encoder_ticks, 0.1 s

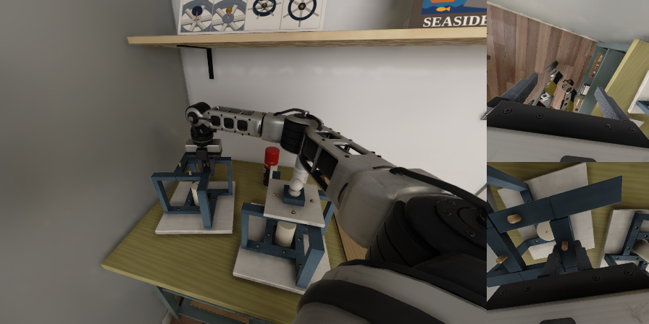R joints 86 39 -84 69 -94 92 -110, 555 -266 1011, 0 0 -100, -64 -76 0, 26. L joints -18 133 22 136 -60 61 -87, 300 239 1077, 0 0 -100, 64 -77 0, 110. Torso joints 469. Base. Head -40 33. Camera 108 -58 1363, 64 -54 -55, -65 -76 0
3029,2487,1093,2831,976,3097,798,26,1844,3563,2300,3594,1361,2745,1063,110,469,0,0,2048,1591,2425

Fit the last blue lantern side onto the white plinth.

3029,2481,1092,2821,979,3102,795,45,1843,3563,2300,3594,1360,2745,1063,110,469,0,0,2048,1590,2425
